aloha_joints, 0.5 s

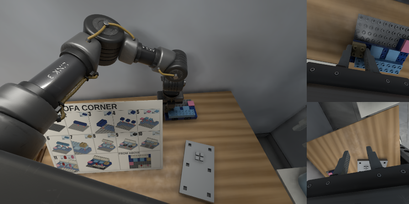R joints 127 53 -125 127 -74 15 57, 419 -360 242, 0 0 -100, -97 -22 0, 42. L joints 91 2 -116 81 -65 -3 9, 555 60 50, 12 4 -99, 32 -95 0, 31. Torso joints 716. Base. Head 15 52. Camera 122 19 645, 60 16 -79, 26 -97 0
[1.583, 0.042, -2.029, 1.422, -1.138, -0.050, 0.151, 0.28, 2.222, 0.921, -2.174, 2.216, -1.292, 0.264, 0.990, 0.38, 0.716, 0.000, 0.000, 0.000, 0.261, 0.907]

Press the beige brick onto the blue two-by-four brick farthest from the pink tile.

[1.566, 0.040, -2.037, 1.404, -1.126, -0.055, 0.137, 0.00, 2.220, 0.918, -2.174, 2.211, -1.292, 0.265, 0.988, 0.38, 0.716, 0.000, 0.000, 0.000, 0.261, 0.907]
